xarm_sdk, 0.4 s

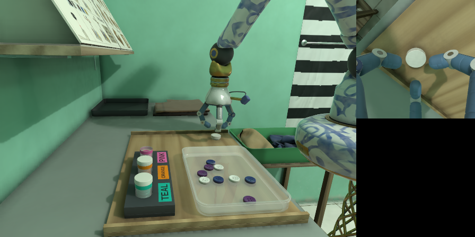R 436 -124 844, 0 0 -100, 89 46 0, 42, tips 0 -29 133, 25 14 133, -25 14 133. Base. Camera 570 592 1092, 0 -96 -28, -100 0 2
arm.set_servo_cartesian([436.2, -124.0, 844.0, 179.9, 0.0, 117.1])
arm.set_gripper_position(249)
arm.move_thumb(0.0, -29.4, 133.0)
arm.move_index(24.7, 14.2, 132.7)
arm.move_middle(-24.8, 14.3, 132.6)
base.move(0.0, 0.0, 0.0)

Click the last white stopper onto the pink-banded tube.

arm.set_servo_cartesian([436.0, -122.7, 817.7, 179.9, 0.0, 117.1])
arm.set_gripper_position(253)
arm.move_thumb(0.0, -29.3, 133.0)
arm.move_index(25.0, 14.2, 132.3)
arm.move_middle(-25.1, 14.3, 132.2)
